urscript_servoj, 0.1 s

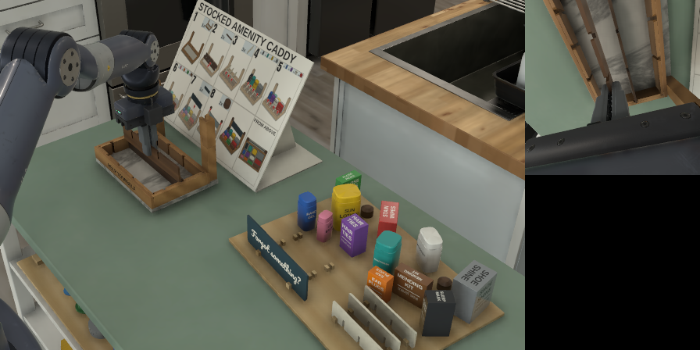R joints -35 69 38 -2 75 126, 589 358 101, 0 -4 -100, 100 -1 0, 3. Torso joints 575. Base. Camera -34 -794 963, 51 63 -59, 78 -62 0
servoj([-0.6067, 1.1980, 0.6635, -0.0371, 1.3005, 2.2028])
rq_move(248)
set_torso([0.575])
set_base([0.000, 0.000, 0.0000])

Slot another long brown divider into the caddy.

servoj([-0.6544, 1.2520, 0.5875, -0.0363, 1.3252, 2.2408])
rq_move(255)
set_base([0.000, 0.000, -0.0003])
